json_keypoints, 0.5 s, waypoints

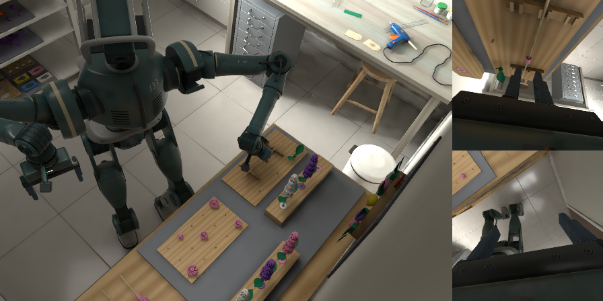R 313 -314 385, 0 0 -100, 0 -100 0, 110. L 337 402 92, -15 55 -82, -97 -26 0, 23. Base. Camera 980 -279 1369, -46 35 -82, 51 85 8
{"right": {"points": [312.7, -313.9, 505.3, 312.8, -248.9, 385.3, 312.8, -378.9, 385.3]}, "left": {"points": [354.1, 336.6, 190.4, 315.7, 396.9, 91.6, 357.5, 408.1, 91.7]}, "base": [0.0, 0.0, 0.000]}

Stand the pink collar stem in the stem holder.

{"right": {"points": [312.8, -313.9, 505.2, 312.9, -248.9, 385.2, 312.8, -378.9, 385.2]}, "left": {"points": [348.9, 358.9, 138.9, 310.4, 419.0, 40.1, 352.1, 430.3, 40.1]}, "base": [-0.2, 0.0, 0.000]}
